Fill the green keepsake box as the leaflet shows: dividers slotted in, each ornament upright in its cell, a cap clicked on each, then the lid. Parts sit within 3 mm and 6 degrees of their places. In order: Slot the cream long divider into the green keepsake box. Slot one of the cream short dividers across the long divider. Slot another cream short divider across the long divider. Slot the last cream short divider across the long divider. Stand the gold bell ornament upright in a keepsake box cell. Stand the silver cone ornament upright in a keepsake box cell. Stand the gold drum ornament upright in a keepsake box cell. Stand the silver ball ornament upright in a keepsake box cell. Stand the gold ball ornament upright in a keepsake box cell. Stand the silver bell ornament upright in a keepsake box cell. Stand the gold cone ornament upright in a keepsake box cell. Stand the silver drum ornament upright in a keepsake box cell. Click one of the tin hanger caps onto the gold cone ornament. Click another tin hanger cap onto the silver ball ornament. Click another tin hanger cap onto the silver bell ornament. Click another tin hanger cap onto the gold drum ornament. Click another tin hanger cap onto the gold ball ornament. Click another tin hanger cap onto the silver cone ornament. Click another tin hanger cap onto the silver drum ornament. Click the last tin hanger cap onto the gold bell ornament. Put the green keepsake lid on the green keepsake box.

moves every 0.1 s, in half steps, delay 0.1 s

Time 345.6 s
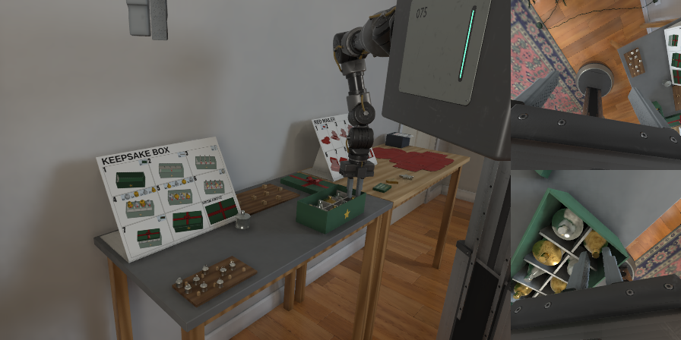C518 R590620547500600500599500515021e577492563 L467497363500600500491500600110e520429329

R480402491e540398496
R454410483500500500507
R423446471
R401484462
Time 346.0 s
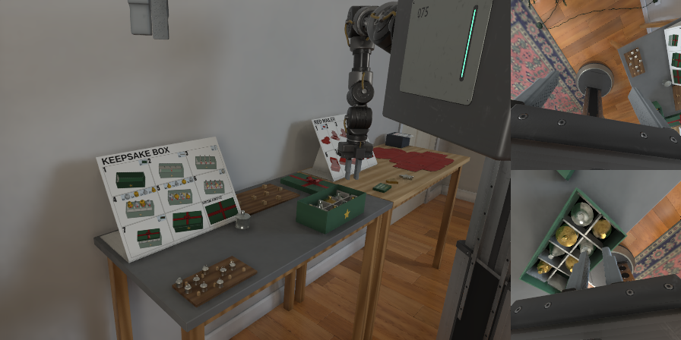C518 R586604546500600500599500515021e585473563 L468497363499600500491500600110e520429329

R387508458
R385512460
R384512458
R387510458
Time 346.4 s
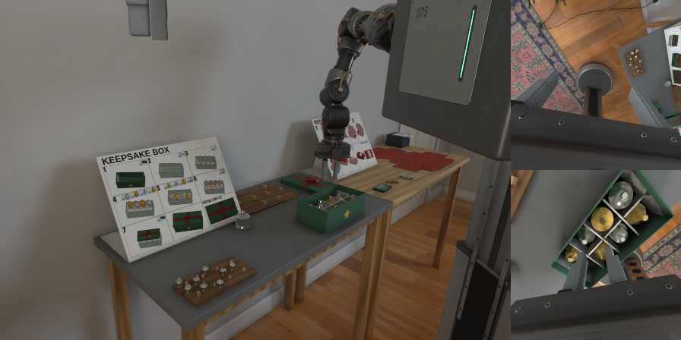C518 R561603537500600500599500515028e581477563 L467497363500600500491500600110e520429329

R388510457
R388510457
R384510456
R385510457
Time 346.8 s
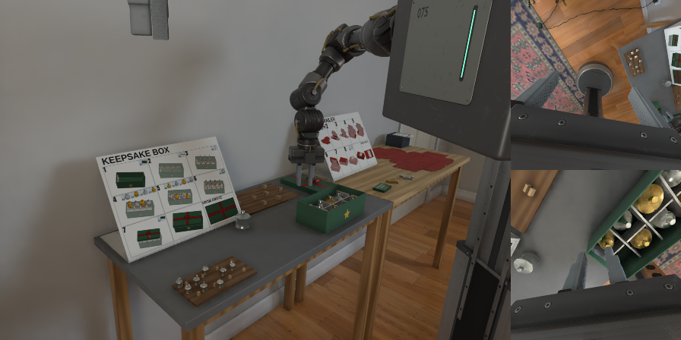C518 R538605529500600500599500515028e571490563 L467497363499600500491500600110e520429329

R388510457
R388510457e416560466
R387510458e413554461
R388510460e415546456
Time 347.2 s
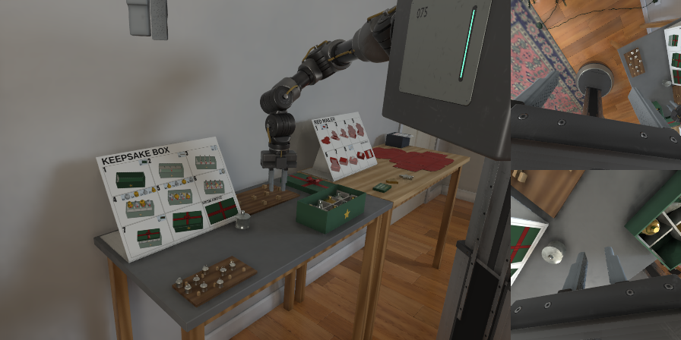C518 R518607522500600500599500515028e555504558 L467497363500600500491500600110e520429329

R396510460e419540452
R405508463
R430504472
R455502482
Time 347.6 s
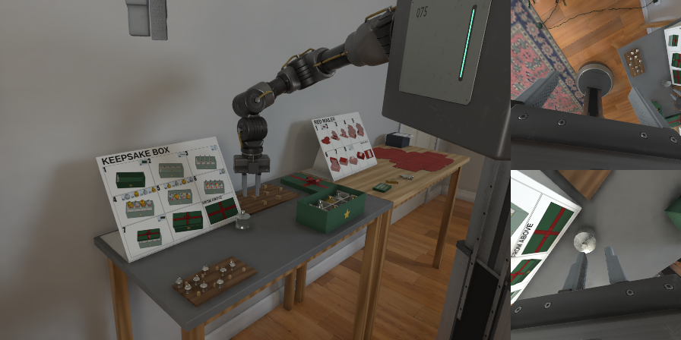C518 R495610514500600500599500515028e539512548 L467497363500600500491500600110e520428329

R482500492
hold
hold
hold
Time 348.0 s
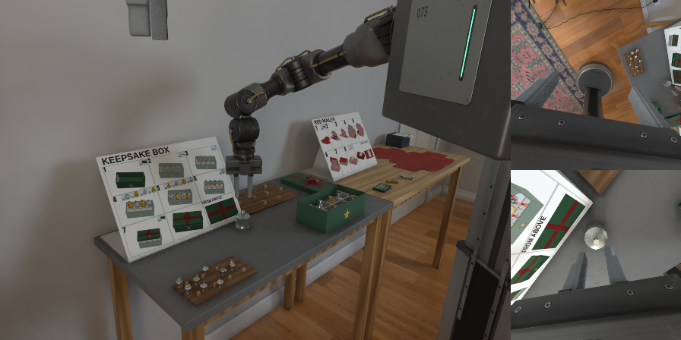C518 R491610512500600500599500515028e534514545 L467497363500600500491500600110e520429329

hold
hold
R501514499
R501530501
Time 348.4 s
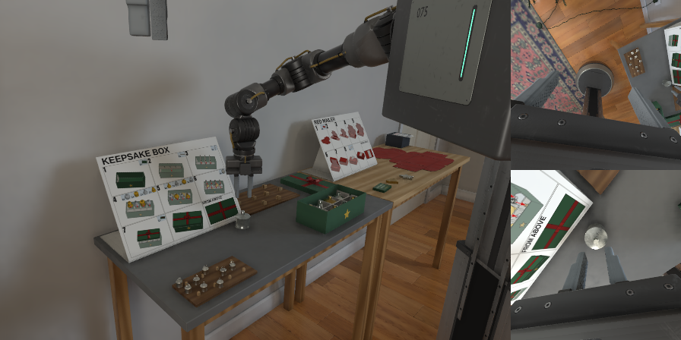C518 R491610512500600500599500515028e534514545 L467497363500600500491500600110e520429329

R501554501
R500566500
R501558499
R501538499
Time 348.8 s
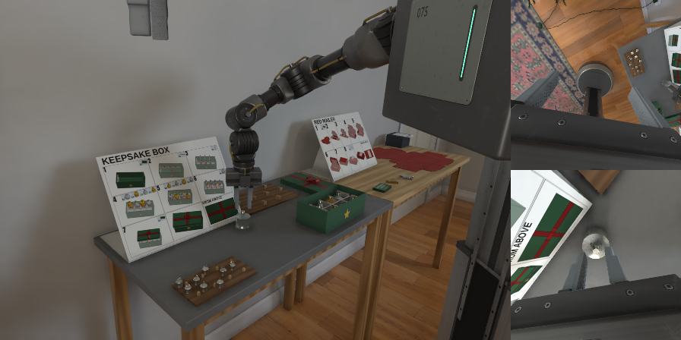C518 R491620513500600500599500515028e533519543 L467497363500600500491500600110e520429329

R501518499
hold
hold
R501498499500500500471
